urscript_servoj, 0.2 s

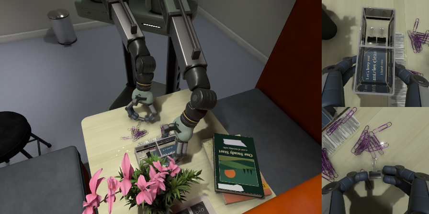R joints -47 73 186 -16 -59 141, 526 263 745, 35 2 -94, 6 -100 -1, 29, tips 0 -23 129, 12 23 130, -12 23 130. L joints 33 76 207 26 -73 3, 631 428 777, 29 -31 -91, -73 -69 0, 66, tips 0 42 146, 12 -41 147, -12 -42 147. Torso joints 642. Camera 1005 543 1428, -63 -25 -74, -38 92 1
servoj([-0.8281, 1.2754, 0.186, -0.2813, -1.0303, 2.4599]) # right
rq_move(196) # right
set_thumb([0.000, -0.023, 0.129]) # right
set_index([0.012, 0.023, 0.130]) # right
set_middle([-0.012, 0.023, 0.130]) # right
servoj([0.5780, 1.3259, 0.207, 0.4509, -1.2717, 0.0579]) # left
rq_move(122) # left
set_thumb([0.000, 0.042, 0.146]) # left
set_index([0.012, -0.041, 0.147]) # left
set_middle([-0.012, -0.042, 0.147]) # left
set_torso([0.642])

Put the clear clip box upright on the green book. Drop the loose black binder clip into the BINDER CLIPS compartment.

rq_move(209) # right
set_thumb([0.000, -0.021, 0.129]) # right
set_index([0.012, 0.018, 0.130]) # right
set_middle([-0.012, 0.018, 0.130]) # right
rq_move(150) # left
set_thumb([0.000, 0.041, 0.146]) # left
set_index([0.012, -0.038, 0.147]) # left
set_middle([-0.012, -0.038, 0.147]) # left
